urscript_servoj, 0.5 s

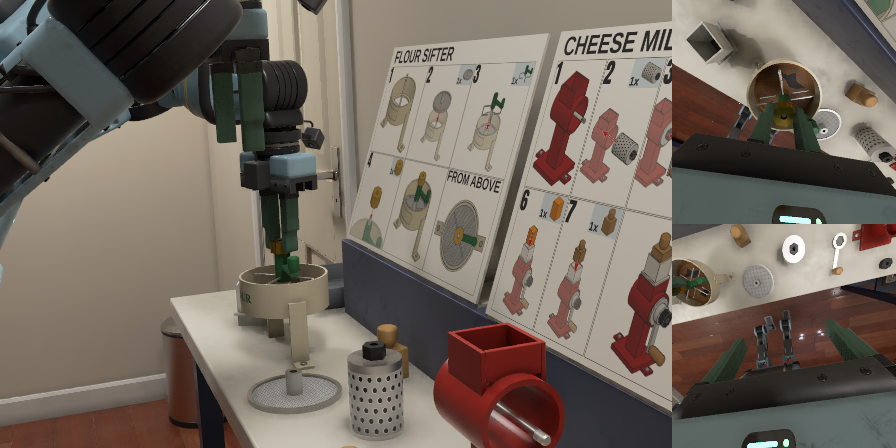R joints 159 39 -89 105 -53 106 -109, 397 -170 323, 0 0 -100, 0 -100 0, 110. L joints 142 22 -102 94 -68 86 -89, 501 72 156, 0 1 -100, 37 -93 -1, 27. Torso joints 382. Base. Camera 207 -1016 388, 32 93 -19, 94 -33 -5
servoj([2.7669, 0.6821, -1.5596, 1.8317, -0.9172, 1.8432, -1.8957]) # right
rq_move(0) # right
servoj([2.4823, 0.3777, -1.7810, 1.6341, -1.1940, 1.5080, -1.5558]) # left
rq_move(192) # left
set_torso([0.382])
set_base([0.000, 0.000, 0.0000])

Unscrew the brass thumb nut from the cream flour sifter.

servoj([2.5317, 0.3656, -1.8431, 1.6350, -1.1522, 1.4654, -1.0817]) # left
rq_move(255) # left
